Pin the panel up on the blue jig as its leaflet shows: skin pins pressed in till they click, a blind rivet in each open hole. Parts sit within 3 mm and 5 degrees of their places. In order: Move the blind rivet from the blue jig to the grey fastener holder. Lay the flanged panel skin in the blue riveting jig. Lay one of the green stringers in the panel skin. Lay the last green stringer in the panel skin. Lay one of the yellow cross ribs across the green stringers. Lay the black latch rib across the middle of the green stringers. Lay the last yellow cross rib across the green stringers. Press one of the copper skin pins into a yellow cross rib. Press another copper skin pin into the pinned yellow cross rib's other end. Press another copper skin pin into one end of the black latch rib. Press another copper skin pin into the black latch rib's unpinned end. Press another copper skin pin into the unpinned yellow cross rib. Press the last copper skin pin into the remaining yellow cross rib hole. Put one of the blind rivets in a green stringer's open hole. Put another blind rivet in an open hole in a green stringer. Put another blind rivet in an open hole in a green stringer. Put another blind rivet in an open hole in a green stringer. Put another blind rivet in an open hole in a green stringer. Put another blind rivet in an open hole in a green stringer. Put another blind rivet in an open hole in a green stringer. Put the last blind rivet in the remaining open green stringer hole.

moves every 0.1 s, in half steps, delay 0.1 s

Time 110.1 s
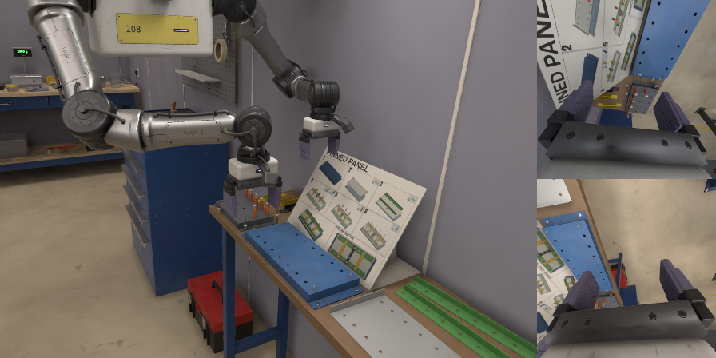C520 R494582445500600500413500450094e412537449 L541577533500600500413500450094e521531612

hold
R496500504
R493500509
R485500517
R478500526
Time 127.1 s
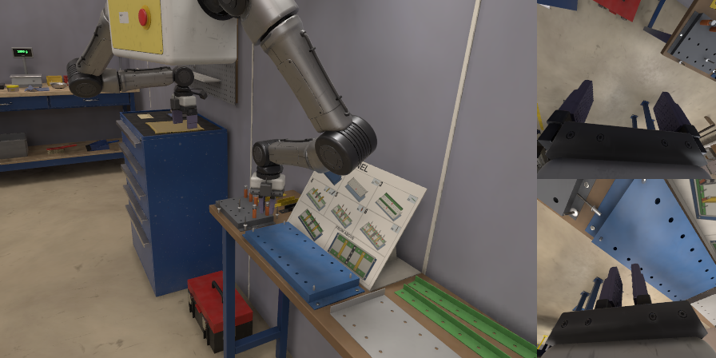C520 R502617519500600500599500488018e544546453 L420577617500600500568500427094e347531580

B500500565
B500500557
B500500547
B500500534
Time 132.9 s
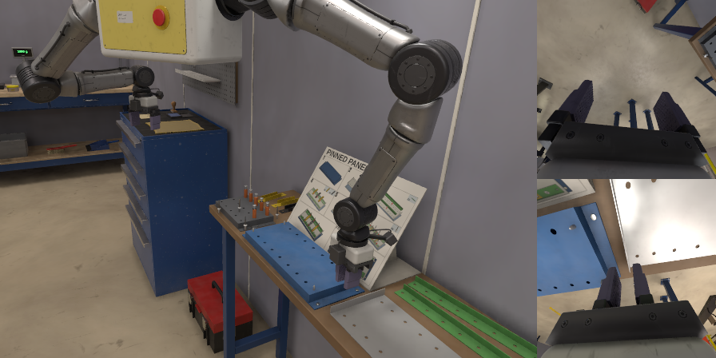C520 R551629445500600500546500411022e567505423 L389577607500600500585500448094e328531551

R540548523
R536554519e499544538
R525552512e497544534
R515544509
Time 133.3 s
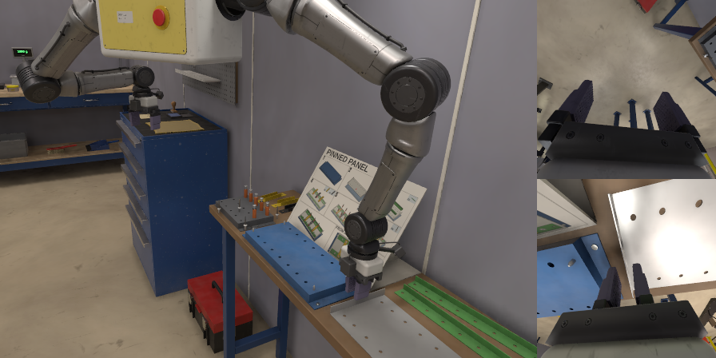C520 R559640449500600500546500411022e567513430 L389577607500600500585500448094e328531551

R504534502
R500524500
hold
R500502500
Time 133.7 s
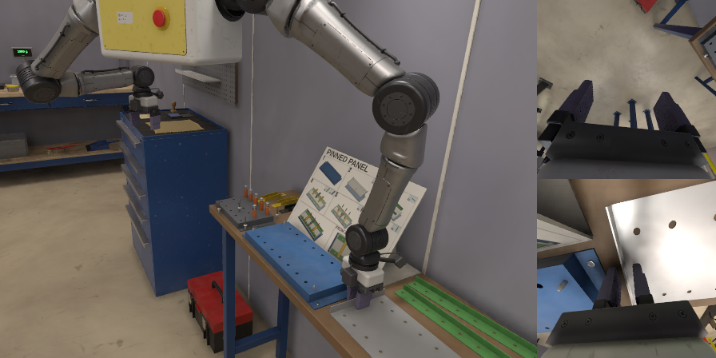C520 R560646449500600500546500411022e565520433 L389577607500600500585500448094e328532552

hold
R500502500500500500478
hold
hold
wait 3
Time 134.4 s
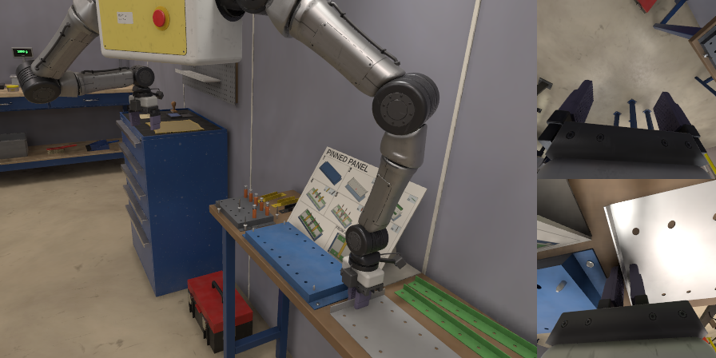C520 R560646449500600500546500411009e565520434 L389577607500600500585500448094e328532552

hold
hold
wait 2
R500496500
R500490500
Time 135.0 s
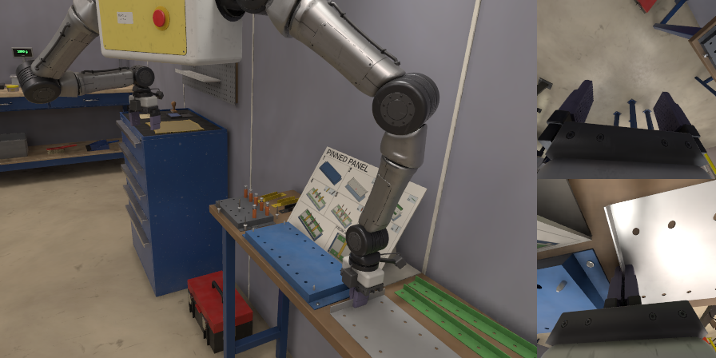C520 R560646449500600500545500411002e565520434 L389577607500600500585500448094e328532552

R500480500498500500500
R502470500
R502460498496500496500
R502454496494500497500
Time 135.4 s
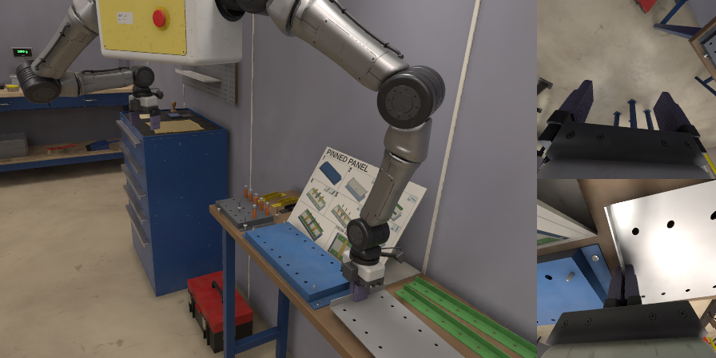C520 R560642450500600500545500411003e566517432 L389577607500600500585500448094e328532552

R502458498
R502466500
R498476498496500498500
R500484498
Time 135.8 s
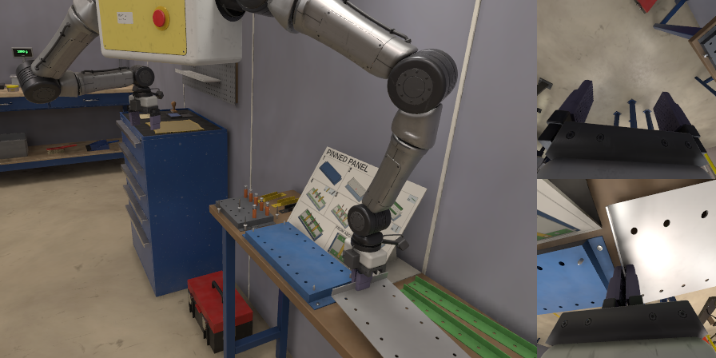C520 R560633449501600499545499411005e569509429 L389577607500600500585500448094e328532552

hold
hold
R500498500496500498500
hold
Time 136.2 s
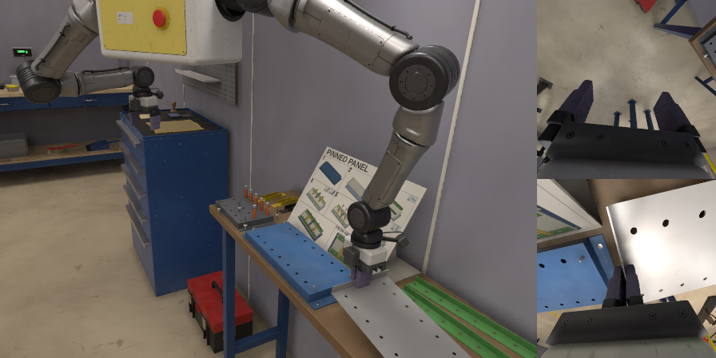C520 R560632449501600498545498411005e570508429 L389577607500600500585500448094e328532552

R502498500496500498500
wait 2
R500498498
hold
R496498504
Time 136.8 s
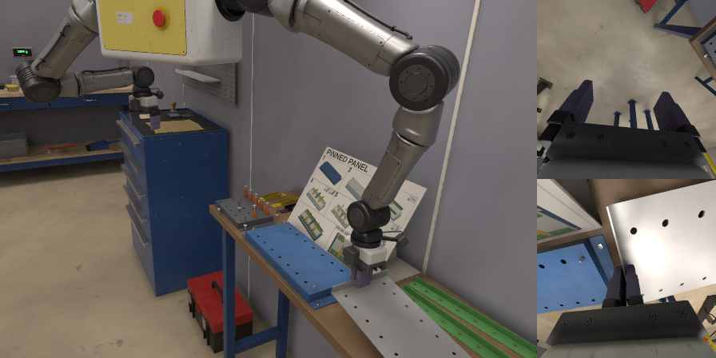C520 R560632449501600498545497411005e570508429 L389577607500600500585500448094e328532552

R491498513
R482498524
R473498532496498498500
R458500544
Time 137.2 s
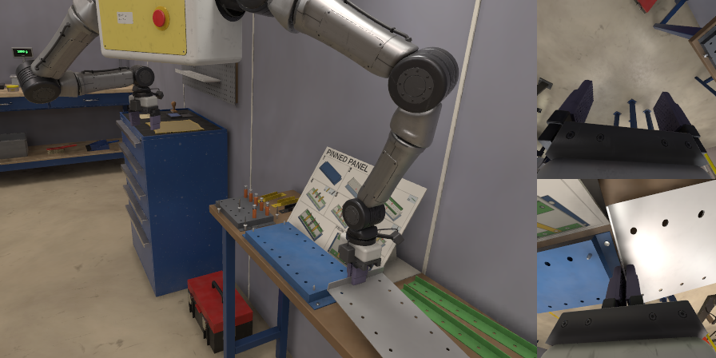C520 R557632453501600497546497411005e570509429 L389577607500600500585500448094e328532552

R448500551498496500500
R445498559
R450498567
R456498574e492534527
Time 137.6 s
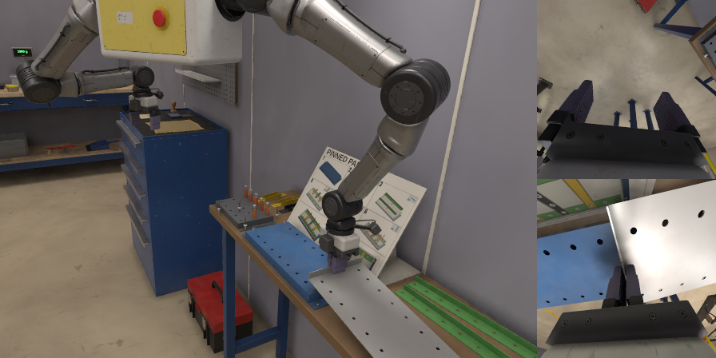C520 R546632465501600497547497412005e568514431 L389577607500600500585500448094e328532552

R460498576e491538533
R460498574e489538533
R458500572e487540533
R458500576e485542535
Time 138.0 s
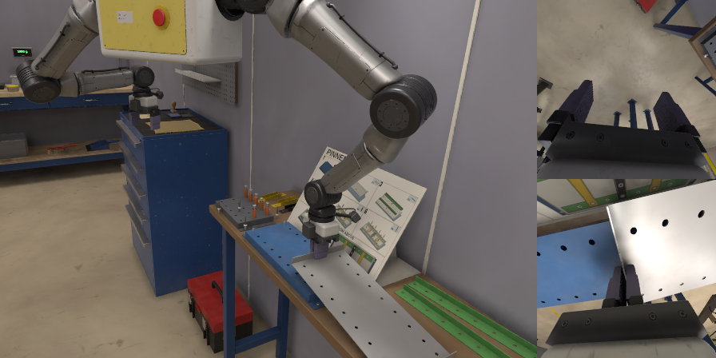C520 R537632481501600497547497412005e565522437 L389577607500600500585500448094e328531551

R458498576e483542538
R458500576e480542542
R460502576e478542546
R460502576e476542548
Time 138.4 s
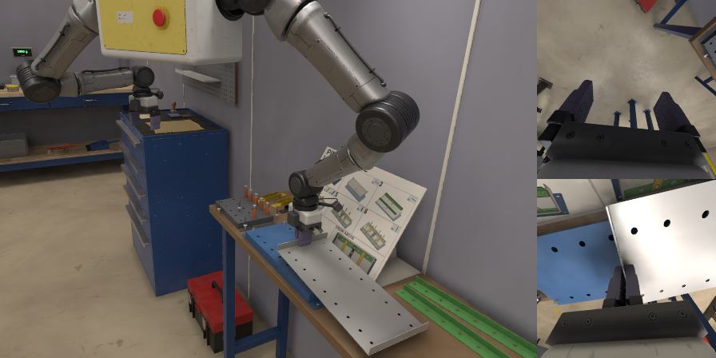C520 R528632498501600497547497412004e561531446 L389577607500600500585500448094e328531551

R460502574e476542550
R458502574e474540552
R458502576e471536555
R459500578e469534559
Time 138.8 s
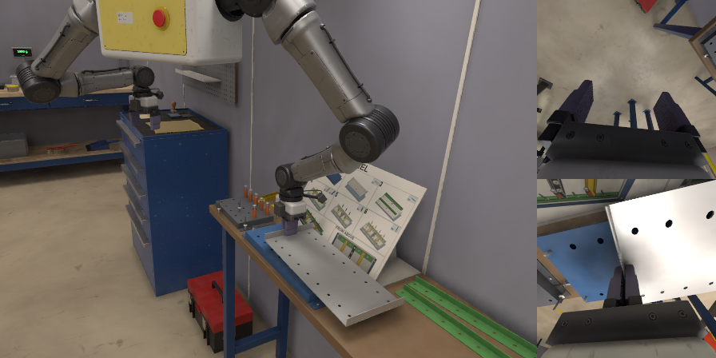C520 R519633514501600497547497412003e556541456 L389577607500600500585500448094e328532552

R460502576e469532559
R462500572e469528559
R464500567e469524557
R469500557e472518549
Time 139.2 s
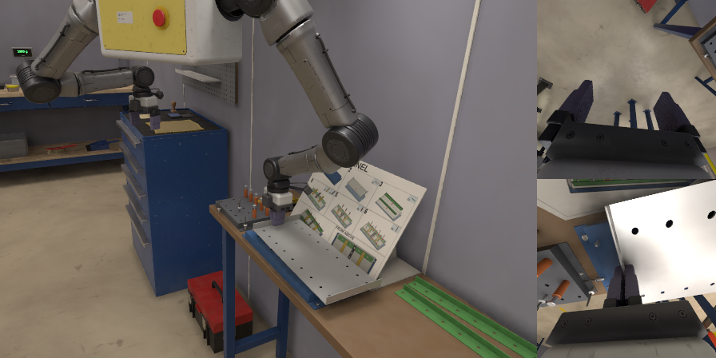C520 R510633530501600497547497412003e549548469 L389577607500600500585500448094e328531552

R476498544e477514538
R484498529498498498500e484508527
R492498519e491504517
R495498508e497502508
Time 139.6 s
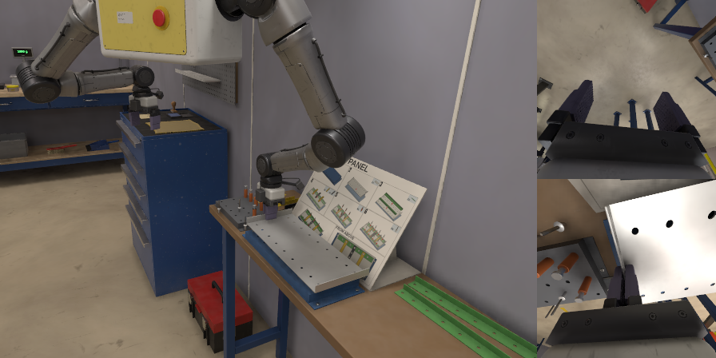C520 R505634539501600497548497412003e544551478 L389577607500600500585500448094e328531552

Re500500502
hold
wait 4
R498500498498502498500
R496502496
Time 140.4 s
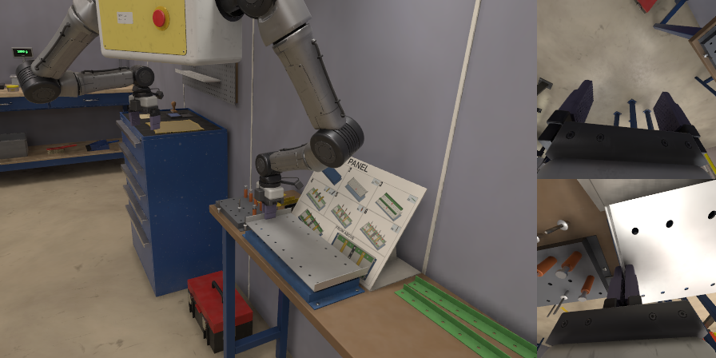C520 R505634540501600497548497412003e543551479 L389577607500600500585500448094e328532552

R494504495
R492504495
R492504495498502498500
R494502495
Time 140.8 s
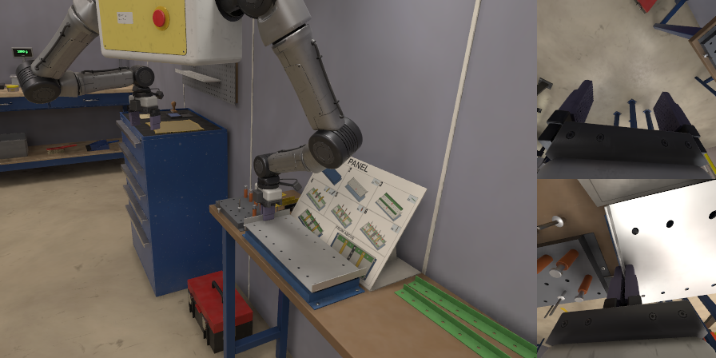C520 R503635539501600497548497412003e542552478 L389577607500600500585500448094e328532552

R496502496
R498502498
R500504500
R500508500
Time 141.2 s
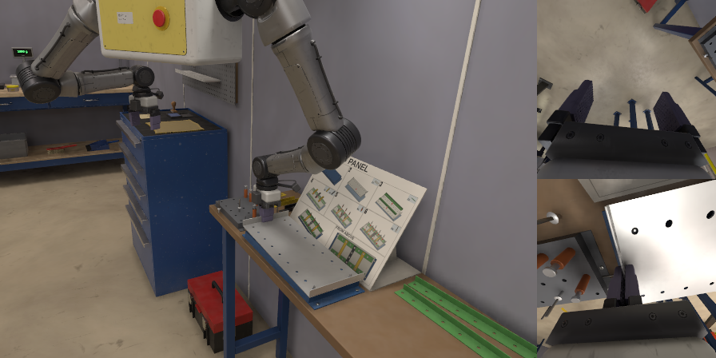C520 R503636538501600497547497412003e541552478 L389577607500600500585500448094e328532552

R500510500
R500508500
R502508500
R502508500
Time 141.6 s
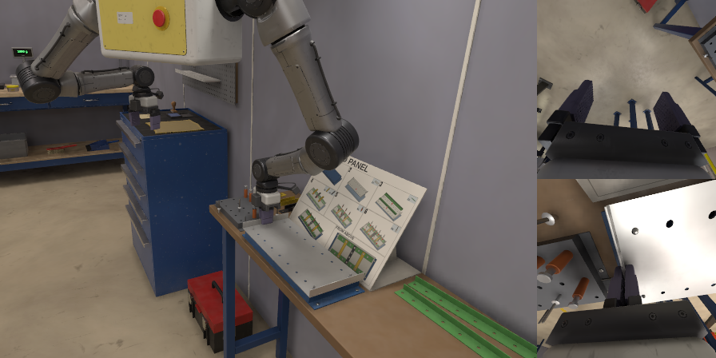C520 R503638538501600497547497412003e540553479 L389577607500600500585500448094e328532552

R500506498
R500502498
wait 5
R502500498
hold
hold
R502502498500500500510
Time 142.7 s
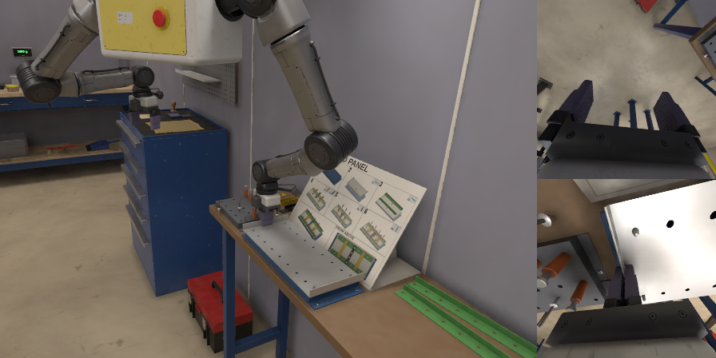C520 R503639538501600497547497412002e540553479 L389577607500600500585500448094e328532552

hold
hold
R500502500
hold
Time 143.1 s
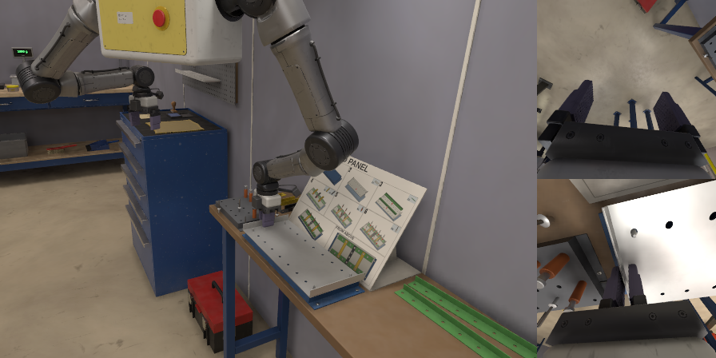C520 R503639538501600498547497412012e540553478 L389577607500600500585500448094e328532552

hold
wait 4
R498500502
hold
hold
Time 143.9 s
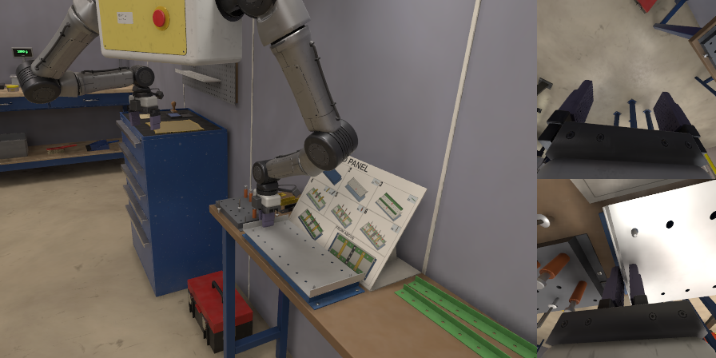C520 R503639538501600497547497412012e539553479 L389577607500600500585500448094e328532552

hold
R500488500
R502472498
R513454485500496500500
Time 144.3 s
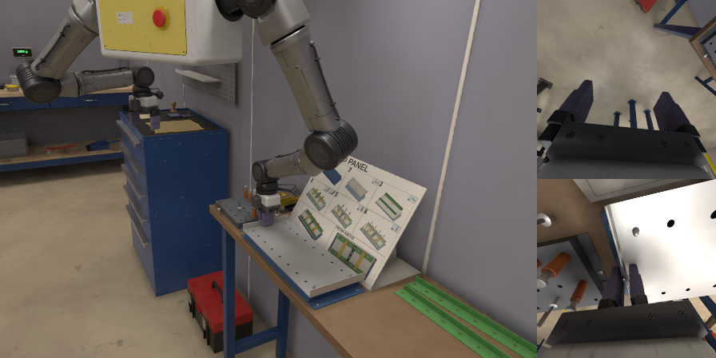C520 R503638538501600497547497412012e540553479 L389577607500600500585500448094e328532552

R523446466498492502540e548472470
R541454442496486502540e561460457
R554468425494480504540e563454444
R559482411493476507540e561450439
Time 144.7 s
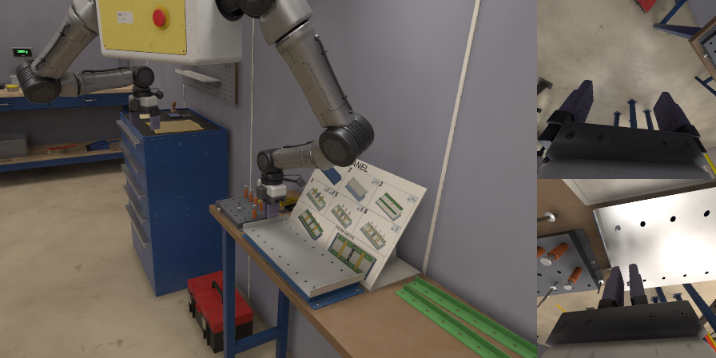C520 R508628532501600496553497415012e549547472 L389577607500600500585500448094e328531551

R560492408493474507540e555446441
R563496410492472505540e550446448
R563498410492470505540e544446452
R563500410490470505540e540446456
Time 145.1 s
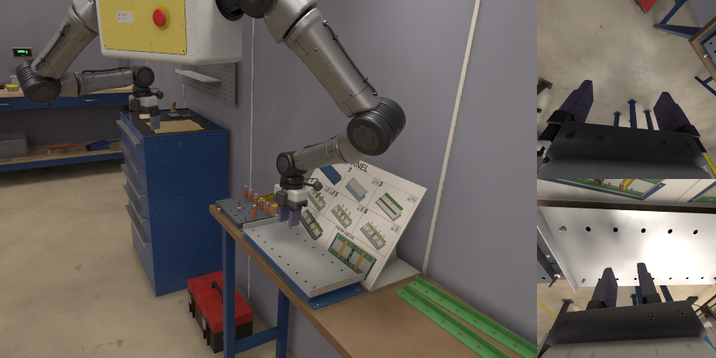C520 R521625512498600491569495427038e561536459 L389577607500600500585500448094e328531551

R563500410490468505540
R563500412490466505536
R565498412488466505500
R567498414488466503500
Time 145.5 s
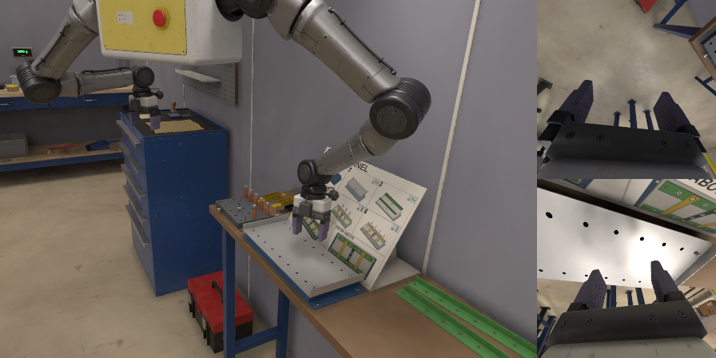C520 R535625492497599483584493447074e569524450 L389577607500600500585500448094e328532552

R569498418488466501500
R569500418488466501500
R571500420488466501500
R576498421488464499500
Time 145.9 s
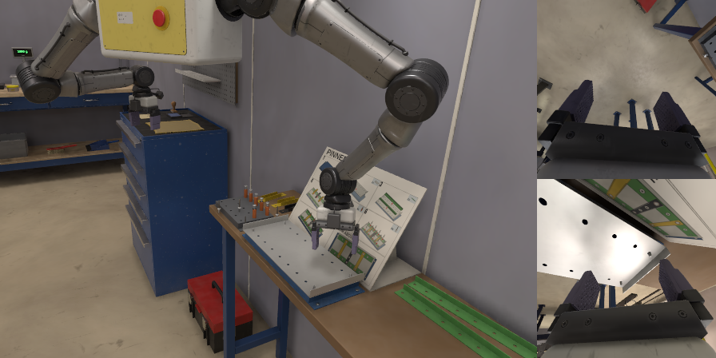C520 R550625474501597475595491471092e574514444 L389577607500600500585500448094e328532552

R578498423488464499500
R580498425488466499500e511470491
R582498427488466497500
R584498429490466497500
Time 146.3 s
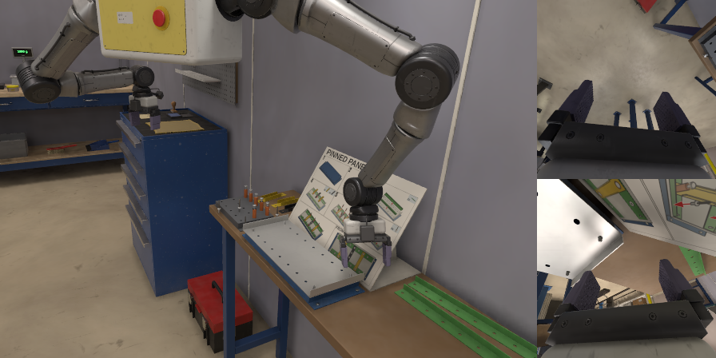C520 R567625457509594467599490499092e576507440 L389577607500600500585500448094e328532552

R580498427490468497500
R582498427490470495500
R582498429492472495500
R582502429494472495500
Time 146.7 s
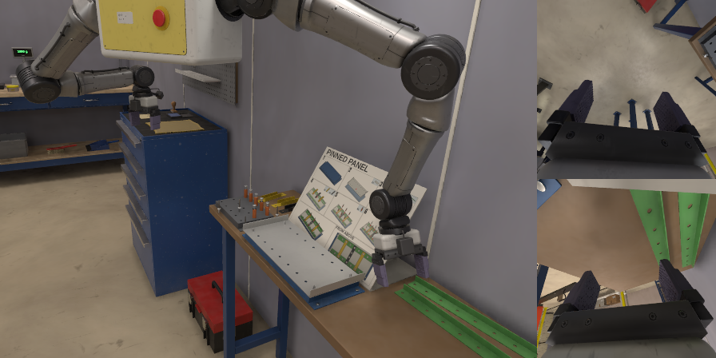C520 R585624441520591463596488524092e577503438 L389577607500600500585500448094e328532552

R582506429494474495500
R575512433494478495500
R563516444496482496500
R545518462496488498500
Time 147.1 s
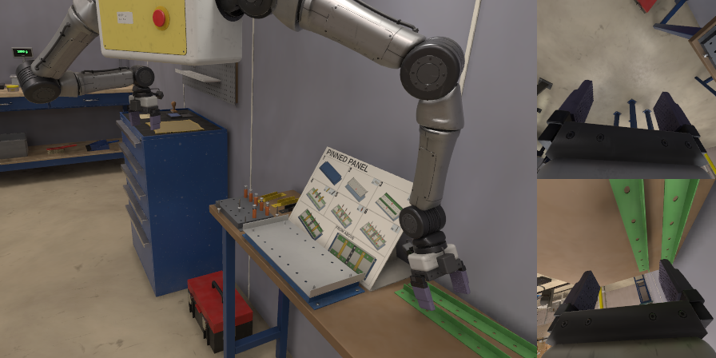C520 R603626425530588464589487543092e575505436 L389577607500600500585500448094e328532552

R524514478498494498500
R509510493
hold
hold
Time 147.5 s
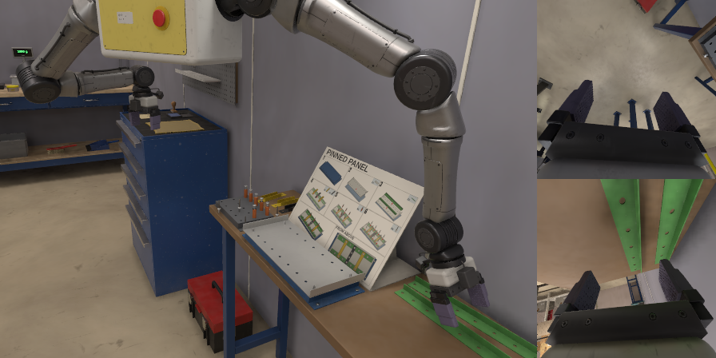C520 R609629419534587464586487549092e574509438 L389577607500600500585500448094e328532552

R500500500
hold
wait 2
R498512504
R497528508500498500500
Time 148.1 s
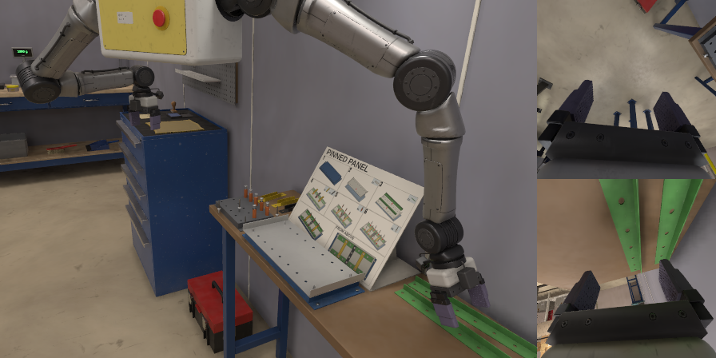C520 R610629419534587464586486548092e574510438 L389577607500600500585500448094e328532552

R495546510e482550528
R495554508e475562534
R497548506e475556530
R498534500
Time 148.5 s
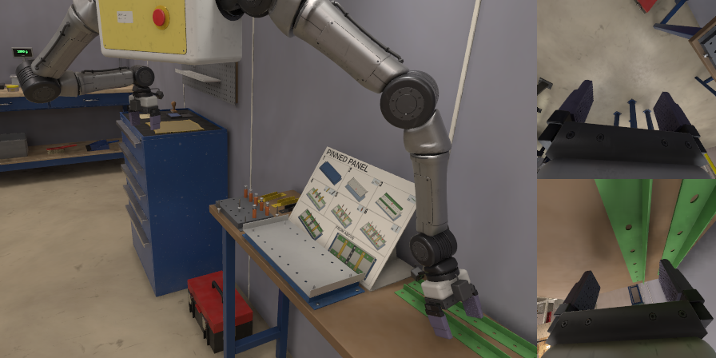C520 R609639421534587465586486549092e570519443 L389577607500600500585500448094e328531551

R502516500
hold
hold
R500500500500500498460
